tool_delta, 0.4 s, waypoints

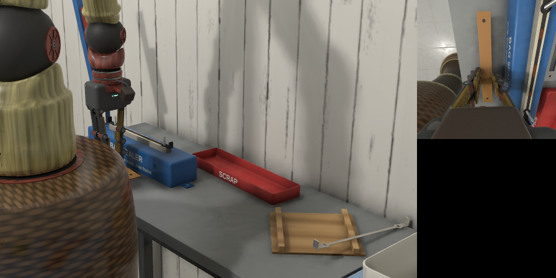R -216 533 1403, 0 100 0, 76 0 65, 27. Camera 576, 0 33 94, 100 0 0

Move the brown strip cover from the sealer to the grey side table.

R499500512500500500492
